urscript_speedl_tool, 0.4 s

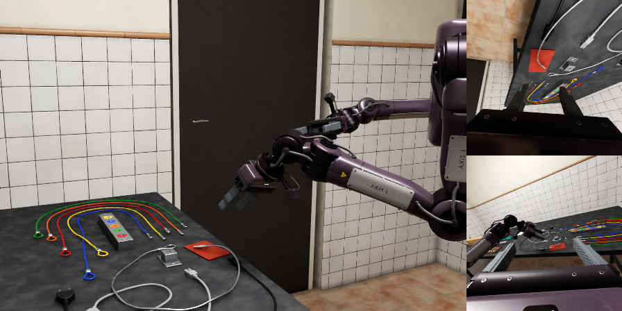R 229 188 1397, -70 7 -71, -68 21 70, 110. L 2 329 1096, -60 74 29, -64 -23 -74, 56. Camera 462, 0 19 98, 100 -1 0

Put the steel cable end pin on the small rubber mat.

halt
